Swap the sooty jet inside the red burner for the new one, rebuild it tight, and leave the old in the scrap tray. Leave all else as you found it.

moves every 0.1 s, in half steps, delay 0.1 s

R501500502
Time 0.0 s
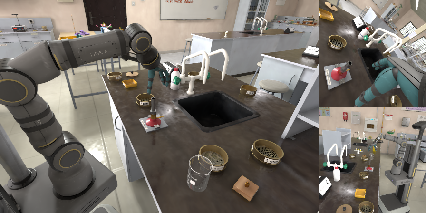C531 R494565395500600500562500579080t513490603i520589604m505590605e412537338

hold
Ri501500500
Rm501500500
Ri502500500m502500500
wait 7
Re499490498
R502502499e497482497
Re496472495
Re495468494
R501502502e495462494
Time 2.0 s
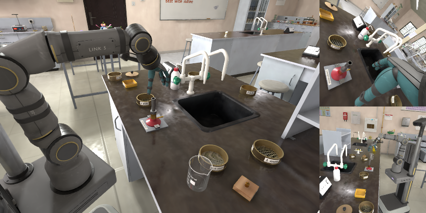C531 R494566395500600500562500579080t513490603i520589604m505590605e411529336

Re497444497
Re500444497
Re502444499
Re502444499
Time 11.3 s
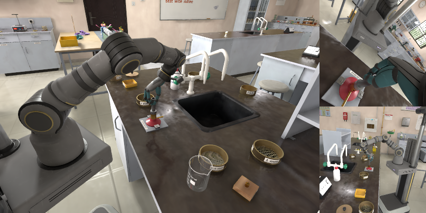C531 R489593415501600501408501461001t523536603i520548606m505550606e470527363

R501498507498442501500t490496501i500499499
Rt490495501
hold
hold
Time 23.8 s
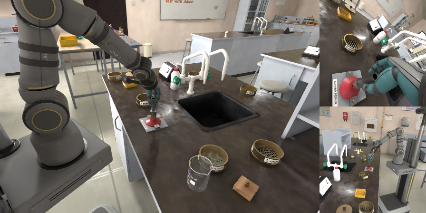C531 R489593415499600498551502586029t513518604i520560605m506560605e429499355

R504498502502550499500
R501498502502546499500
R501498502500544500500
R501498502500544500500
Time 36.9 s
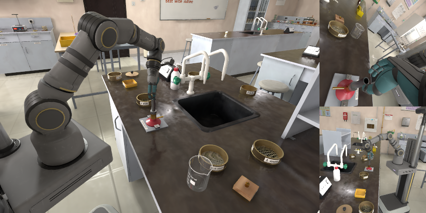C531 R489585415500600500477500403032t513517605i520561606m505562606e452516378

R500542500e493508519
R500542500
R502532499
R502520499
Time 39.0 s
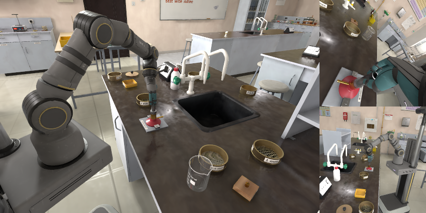C531 R488594416500600501508501400009t519528604i521552605m505548604e448515380

hold
Rt494531484
hold
Rt492530484
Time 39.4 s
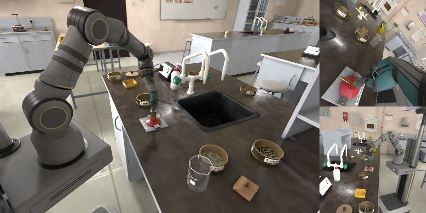C531 R488594416500600500526500403007t521530603i521552605m503548603e445512378

hold
Rt497523489i497486495m501493496
Rt497508498i499495499m501498499
Rt500499500i500501500m500501500
Rt499499500i500501500
Rt499499499i500502499m499503500
R502500499502508490500t499499499i500502500m499503500
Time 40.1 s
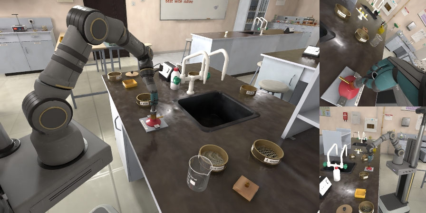C531 R488594415500600500526500403012t522526604i521553605m503548604e445512378

R503504500503518479500t498495500i500506500m500507501
R500508500506526469500t494488500i499511500m501513501
R498510501506528466500t493487500i499510500m502513501
R496512501505530465500t494491501
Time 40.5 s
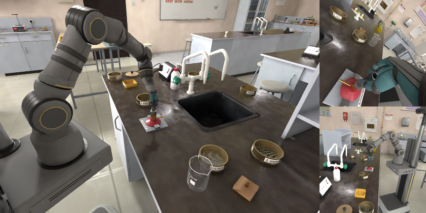C531 R489594415511599502517500401028t518519604i521561605m503558605e443512379

R496514501505530465500
R494520500500530466500m501502500e466508537
R494522500499530467500t499501500e429514562
R494522500497530466500e398528583
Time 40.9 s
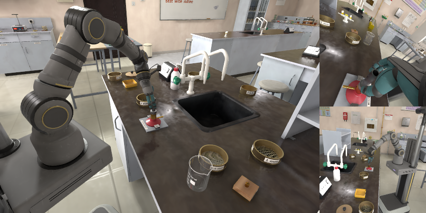C531 R488596415528596501503500400040t514512605i520565605m505565605e442512381

R497518503499530464500e381544589
R498516504498530463500e381562589
R500514506496530461500e390580584
R500516506494528461500e401596578
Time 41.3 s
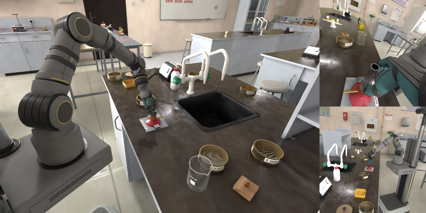C531 R488601415546589492484499401040t513513604i520565605m505565605e421521398

R500518506492528462500e413612570
R500520506490528464500e428628563
R500522506490528466500e441636552
R500518506492520475500e460608533
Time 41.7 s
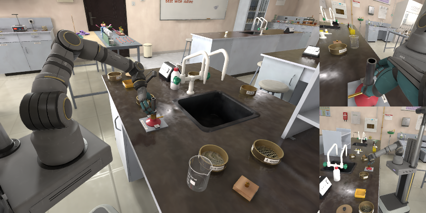C531 R488603415559579481470499405040t513513604i520565605m505565605e411534407

R500512503496512485500
hold
R502502499
hold
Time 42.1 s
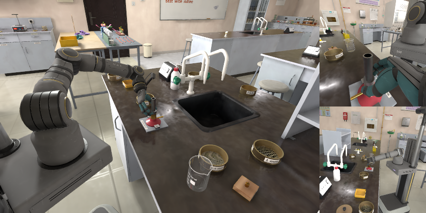C531 R488606416565571473461500408040t513513604i520565605m505565605e406548411

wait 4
R503498497
hold
hold
hold
Rt500502500i500498500m500498500
Rt500508500i500492500m500493500
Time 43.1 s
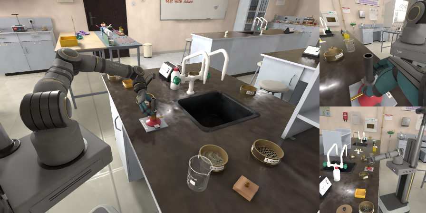C531 R488605416565571472461500408039t513513605i520565605m505565605e406548411

Rt500512500i500488500m500489500
Rt499506500i500494500m500494500
Rt500508498i499497499m500497499
R502500499t501519494i498494498m500493497
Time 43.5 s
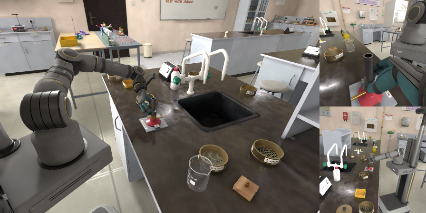C531 R488605416565571472461500408023t513521605i520556605m505557605e406548411

Rt503531486i498487495m499487494
Rt503532485i498485495m499486494
R499500498500498500500t503533484i498483494m499484493
R497500497500486500500t503532485i498484495e472502495
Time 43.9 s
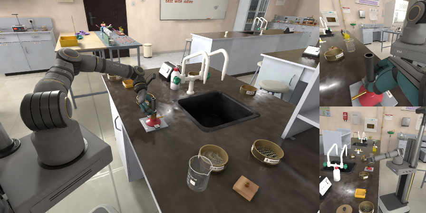C531 R488606416565571472461500408019t514524604i520555604m505556604e406548411

R496500495500470500500e447504490
R496500495500458500500e428506482
R498498494500452500500e418510477
R498498494500450500500
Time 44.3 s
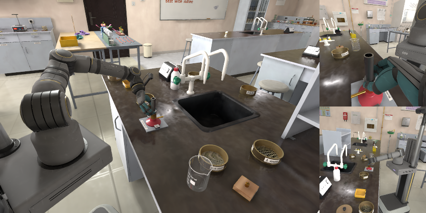C531 R488606416568571482475500403019t515523604i520554604m504555603e401549410

R499498493502448499500t500534484m500486495
R499498493502448499500
R499498493500446500500
R499498493500448500500
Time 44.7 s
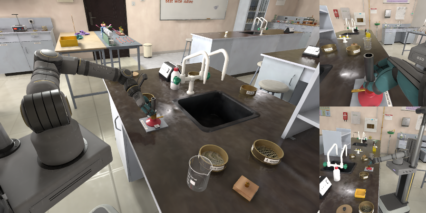C531 R488606416571571504506500400019t514523604i520554605m505555604e387547404

R501498492500448500500
R501500492500448500500
R501500492500448500500
R502500490500448500500
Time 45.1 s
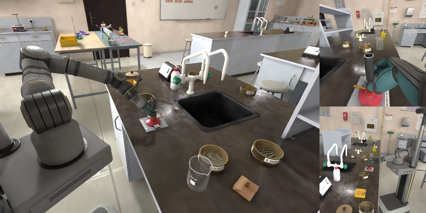C531 R488606416567571522530500405018t513524604i520554605m505556604e382544400

R502500490500448500500
R502500490500450500500
R505500491500452500500
R504500492500464500500
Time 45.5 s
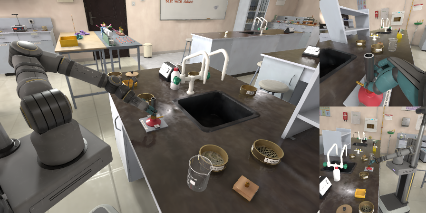C531 R488606415559571539555501417018t513524604i520554605m505556604e379539396

R502500493500478500500
hold
hold
hold
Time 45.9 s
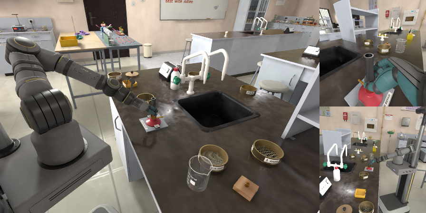C531 R488606415553571547565500424018t513524604i520554605m505556604e379536394

hold
Rt501519493i498492497m500491497
Rt500502500i500499500m500499500
Rt500499500i500501500m500501500
R502498496498502501500t500499500i500501500m500502500
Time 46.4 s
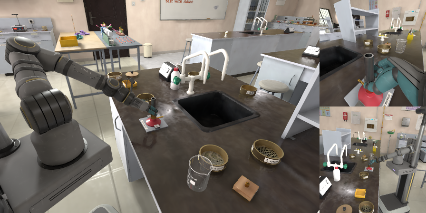C531 R488606415553571547566500425020t513522604i520555605m505556605e379536394

R502492499492510509500t500500499i500502500m500502500
R503484503486522517500t500499499i500503500m500503500
R504478505482530525500t499496499i500505500m500504500
R504476505482534528500t499496500m500503500
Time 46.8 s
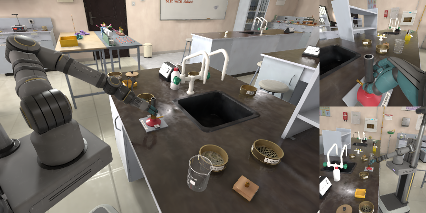C531 R488605415553574542562500422026t513519604i520557605m505558605e381534394

R504476505483534530500t499497500
R504476505483534530500t500500501
R505476506484534531500
R507476505486536533500
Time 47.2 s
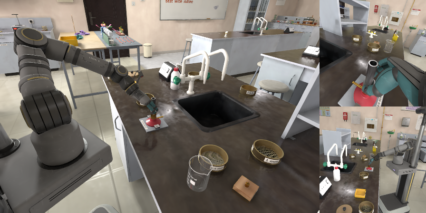C531 R488602415547585525546500411033t513516604i520561605m505561605e389529396

R505476503487536534500
R505478503488536536500
R505478503491534536500
R507480502494536536500
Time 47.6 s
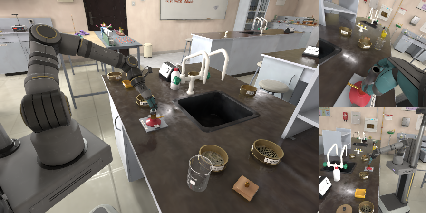C531 R488598415532594508526500403032t513517605i520561605m505561605e402527400

R507480502495536535500
R507482499497536537500
R507484499498534535500
R507486499501540536500
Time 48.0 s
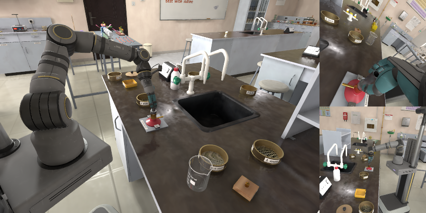C531 R489595415514599501506500400032t513517605i520561605m505561605e415528403

R504490499503566526500
R503494497504594515500
R502498499502618506500
R502500499500622503500
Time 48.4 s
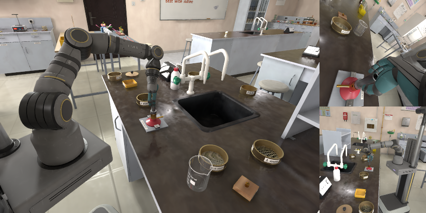C531 R489594415501600500476501403032t513517605i520561605m505561605e425530404

R500500500500592503500
hold
hold
hold
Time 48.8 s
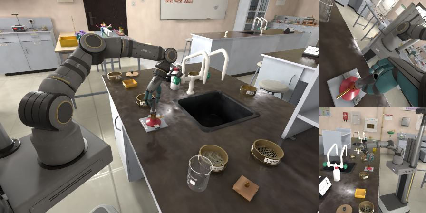C531 R489594415500600500430500429032t513517605i520561605m505561605e435534404

R502500499500502500500
hold
hold
R502500499500496500500t500504500i500498501m500498501
R502500499500490500500t500509500i500492501m500493501
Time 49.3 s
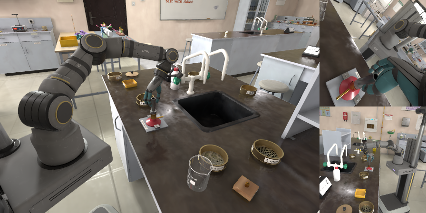C531 R489594415500600500427500431032t513517605i520561605m505561605e436534404

R500498500500478500500t500512500i500488500m500489500
R500498500500462500500t500504499i499497499m500498499
R502498499500440500500t500510497i499495498m500495498
R500500497500418500500t501514495i499495497m500495497
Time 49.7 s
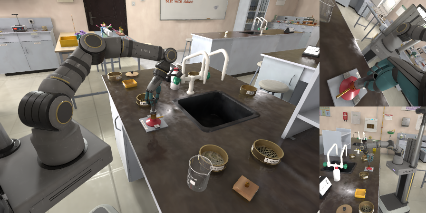C531 R489594415500600500435500424015t513525605i520552606m505553605e434534404

R500498497500394500500t501517495i499493498m500493498
R500498497500372500500
R500498497500358500500
R500498497499360498500
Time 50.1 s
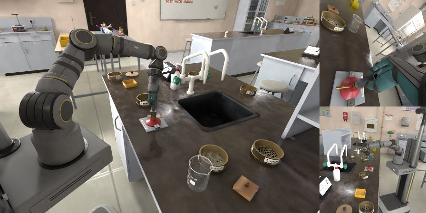C531 R489594416500600501480501402011t515527604i520551604m505552604e425529404

R500498497497396500500t499515495
R500498497497438500500
hold
hold
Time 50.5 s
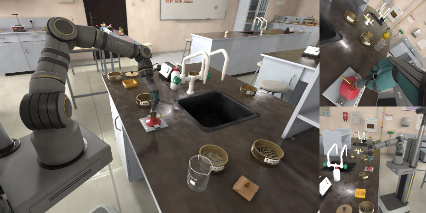C531 R489594416500600500541500409011t515527604i520551604m505552604e413521398

Rt497515495
hold
R502500496500498500500
R502498496500478500500e484490490
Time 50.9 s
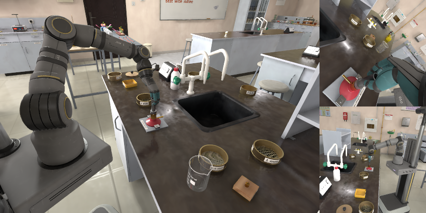C531 R489594416500600500545500411011t515527604i520551604m505552605e413521398

R502498496500452500500
R503498495500416500500
R503498495500386500500
R503498495500368500500
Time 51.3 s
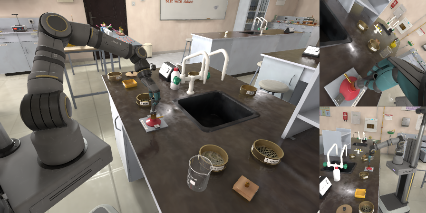C531 R489594416500600500563500422011t514527604i520551604m505552605e409517395

R503498495500358500500
R502500496501354502500t497516494i500497499
R502500496501358502500
R502500496501384502500i500498500
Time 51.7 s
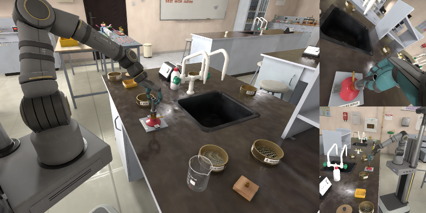C531 R489593416500600500599500485012t514526605i520550604m505551604e409505378

R503500497500414500500
R503500497502438499500i499497499
R504500499500448500500
R506500498501452502500
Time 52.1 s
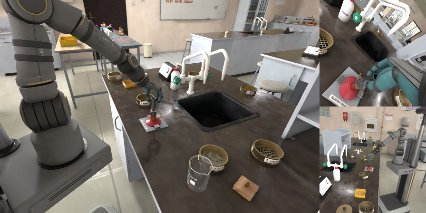C531 R488593416500600499591501542011t514527604i520550605m505552605e420499361

R506500498501454502500
R506498498502456499500
R506498498502456499500
R506498498502456499500
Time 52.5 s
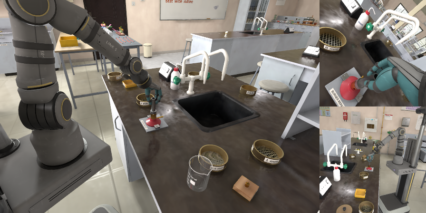C531 R488594416499600499579501561011t514527604i520550604m505552604e423498358

R506498498503456500500
R506498500503456500500
R506498500503456500500
R507498502502450499500
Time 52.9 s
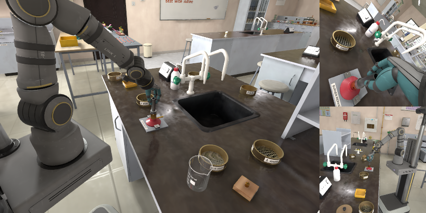C531 R488594416500600499560501580011t514528604i520551605m505553605e426499357

R507498502500424500500
R507498502501394502500
R507498502503372500500
R505498503503360500500
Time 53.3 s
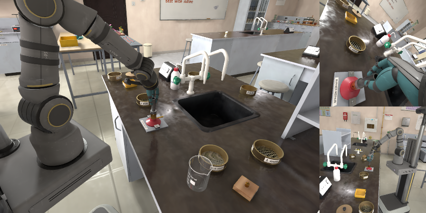C531 R488594415500600498529502596011t514527604i520551604m505552605e429500360

R504498502503356500500
R504498502501354502500
R504498502503354503500
R503498503501352504500
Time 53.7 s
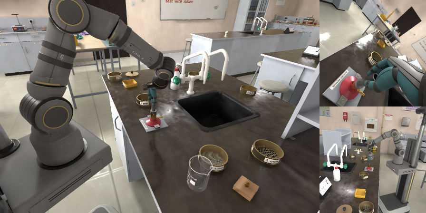C531 R488593415501600499454502589012t514527604i520550604m505552604e440506371

R503498503500352503500e554566562
R501498502500354503500
R500498503501354502500
R500498503500356503500t496515494m500494497e523544533
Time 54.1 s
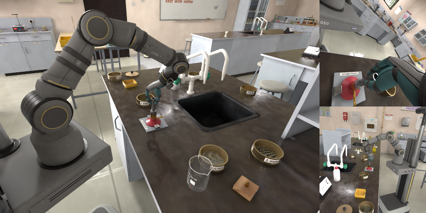C531 R489593415501600500402501519012t514527604i520551605m505552605e451518382

R498498501498370501500e520530515
R498498501498388501500e523516494
R498500501498402501500e537510469
R498498501501428502500e537506464
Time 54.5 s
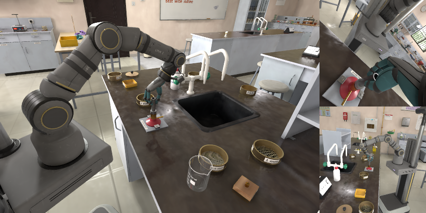C531 R489593415500600500409500458012t513527604i520550604m505552604e453521383

R498496501503456500500i500499500
hold
R497498503500492500500
R496498501
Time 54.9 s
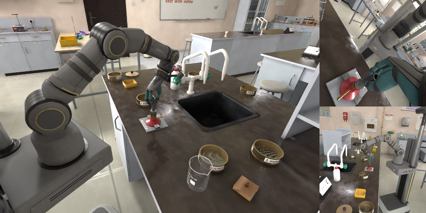C531 R489593415500600500427500432012t512527604i520550605m505553604e458522379

hold
Rt498514496i499497499m500494498
R497498500500504500500t499506498i500499499m500497499
R497498500500508500500t500499500i500501500m500501500
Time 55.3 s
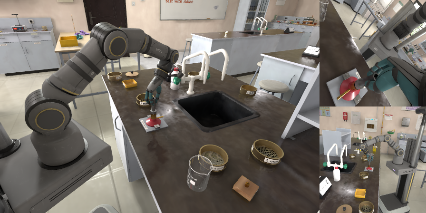C531 R489593415500600500428500431012t512527604i520550605m506553604e458522379

R497498500500520500500
R497498500500532500500t500499500i500502501m500502500
R498498501500554500500t499499500i500503500m500502500
R498498501500574500500t499497500i500504500m500504500
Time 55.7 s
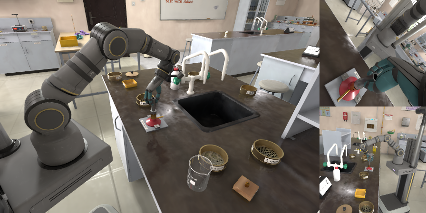C531 R489593415501600500418501443017t513524604i520553605m506555604e458522378

R500498500500600500500t499494500i500506500m500505500
R500498500500624500500i500506501m500504501
R501498502501640502500i500504500
R501498502501648502500i500502500
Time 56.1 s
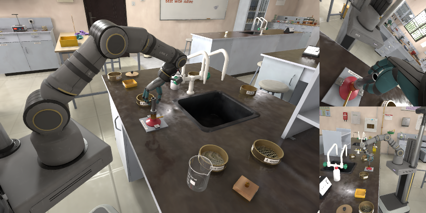C531 R488593416501600500400501490027t512519604i520559605m506559605e459520374

R503498500501650502500t501500500
R503498500501652502500
R503498500501652502500
R503498500500652500500
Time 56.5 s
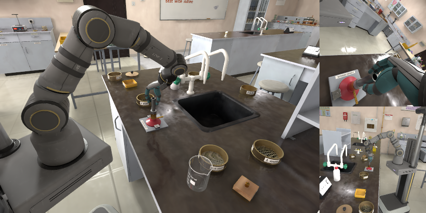C531 R489593416501600500425501566028t513519604i520560605m506560605e453511365

R503500497500652500500
R503500497500652500500
R503500497500644500500
R503500495500632500500
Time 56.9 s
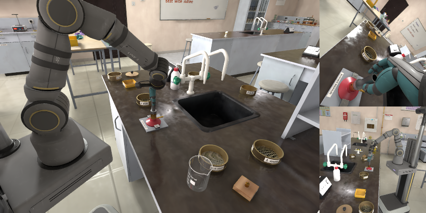C531 R489593416500600499499501600028t513519604i520560605m506560605e439502358

R502500496500618500500
R503500497500594500500
R503498500502570499500
R504498502502554499500
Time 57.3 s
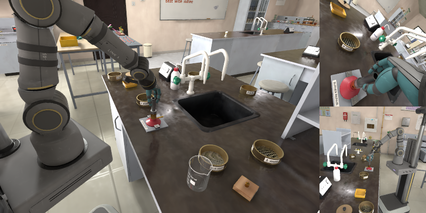C531 R489593415499600498557502582028t513519604i520560605m506560605e428499355

R503498503502546499500
R501500502502542499500
R501498502502542499500
R503498500502544499500
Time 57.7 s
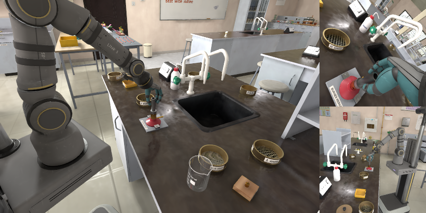C531 R489593415499600499576501565028t513519604i520560605m506560605e425499355

R503498500500556500500
R506498500500570500500
R507496499500584497500
R507496499500600497500
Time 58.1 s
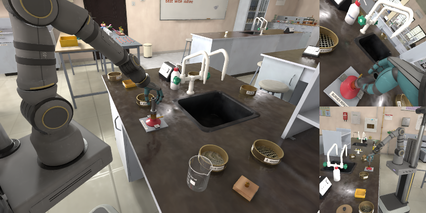C531 R488593415498600499592502539028t513519604i520560605m506560605e425499356

R506498500500620497500
R503498500500636497500
R500500500499646498500
R499500498499650498500
